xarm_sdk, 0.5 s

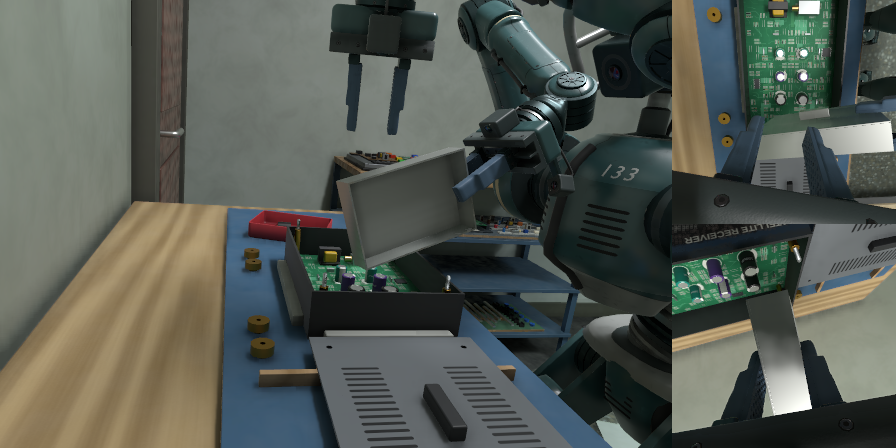R 374 89 181, 80 22 -56, -19 98 11, 31. L 482 73 251, -4 -11 -99, -97 24 1, 36. Base. Camera 648 643 272, -22 -94 -24, -97 20 10
right.set_servo_cartesian([374.5, 88.7, 181.0, 168.8, 54.9, -178.3])
right.set_gripper_position(236)
left.set_servo_cartesian([482.3, 73.3, 250.5, 179.5, -6.8, -103.8])
left.set_gripper_position(278)
base.move(0.0, 0.0, 0.0)

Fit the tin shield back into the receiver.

right.set_servo_cartesian([376.8, 82.4, 180.2, 202.6, 55.7, -139.3])
right.set_gripper_position(0)
left.set_servo_cartesian([482.5, 88.0, 250.6, 180.1, -10.5, -111.6])
base.move(0.1, -0.2, 0.0)
